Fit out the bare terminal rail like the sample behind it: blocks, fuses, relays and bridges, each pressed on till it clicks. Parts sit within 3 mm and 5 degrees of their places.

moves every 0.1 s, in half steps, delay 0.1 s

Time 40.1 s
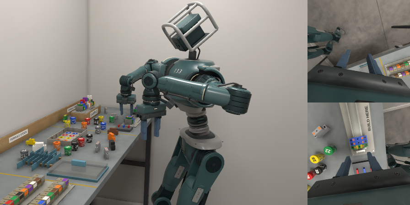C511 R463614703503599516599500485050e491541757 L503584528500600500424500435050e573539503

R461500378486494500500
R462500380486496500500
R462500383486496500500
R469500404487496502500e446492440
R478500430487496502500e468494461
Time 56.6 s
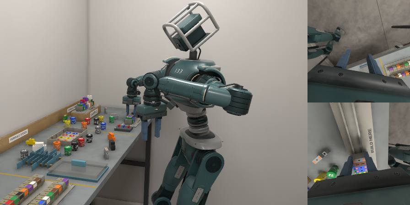C511 R471622729499600501598501482035e533551768 L503584527500600500424500435050e573539503

R500506503
R498500501
R498496501
R498494501
hold
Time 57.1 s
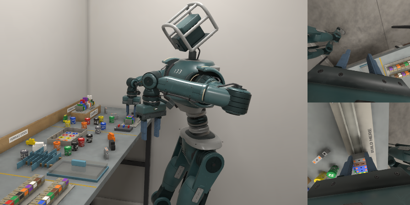C511 R470622729499600501598501482035e534551767 L503584528500600500424500435050e573540503

hold
R498494501499500498515
hold
hold
hold
R501488494500502500500
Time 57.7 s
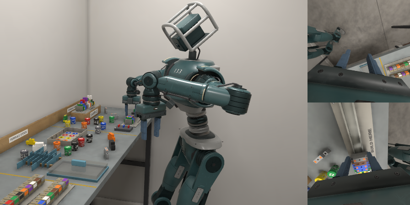C511 R470621729500600500598500482050e533551768 L503583528500600500424500435050e573539503

R500464486e503508500
R496458456500508500500
R491472414500518500500
R488490382499524498500
R486498373500526497500
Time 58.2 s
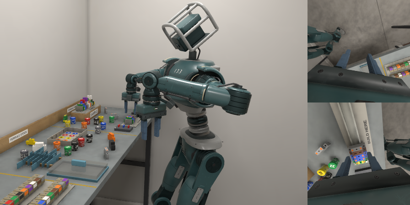C511 R469615720499600500597501475050e527550768 L503583528500600500424500435050e573540503

R486500373502526499500
R487500370500528500500
R488500372499528498500e350456419
R487500370499528498500
R485498371500528500500
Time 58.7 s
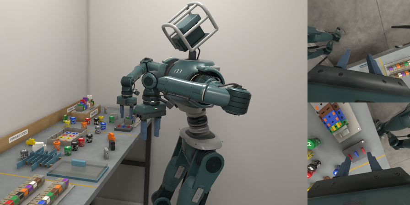C511 R466614687500600501589500454050e488540756 L503584528500600500424500435050e573540503

R487498370498526501500
R485500371498526501500
R485500371498526501500
R485500371498526501500e440496369
R487498370499526498500
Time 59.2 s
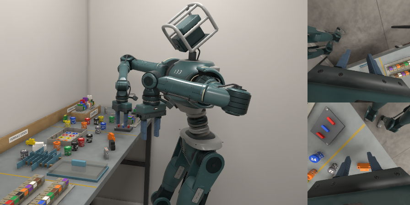C511 R462614650500600501574501432050e458535717 L503584528500600500424500435050e573540503

R485498371497526500500
R486500373498526501500
R485498371498526501500
R484498369500526500500
R485500371500526500500
